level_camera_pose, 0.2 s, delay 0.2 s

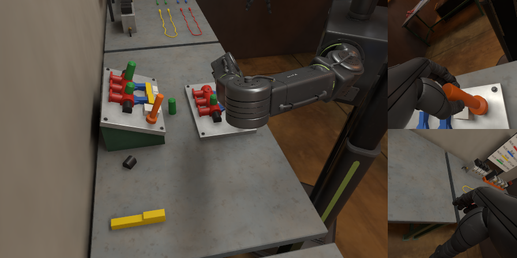R 289 473 1282, 0 100 0, -91 0 40, 81, tips 13 -10 103, 18 89 104, 3 90 105, -11 90 102, -24 88 86. L 179 626 816, 1 100 1, -75 1 -66, 17, tips 13 -25 104, 20 -55 104, 6 -55 104, -9 -36 47, -18 -35 43. Base. Camera 749, 0 68 73, 100 0 0
R572618570500600500409500540081t500500500i500500500m500500500r500500500l500500500 L545656454501600501425501434017t500500500i500500500m500500500r500500500l500500500 B500500500

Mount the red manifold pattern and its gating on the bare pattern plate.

L545659454500600501425501434002t502486495i499508498m500508497
